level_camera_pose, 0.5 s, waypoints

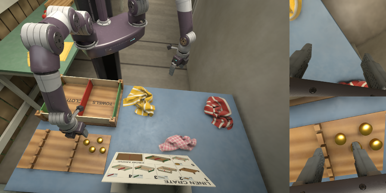R -295 716 226, -1 100 2, 100 1 -6, 54. L 248 621 634, 0 100 0, 75 0 66, 94. Base. Camera 1644, 5 83 55, 100 -6 0
R426679306499600502600501494054 L562655408500600500575500566094 B500500500

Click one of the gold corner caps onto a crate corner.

R427697303500600501600500494054
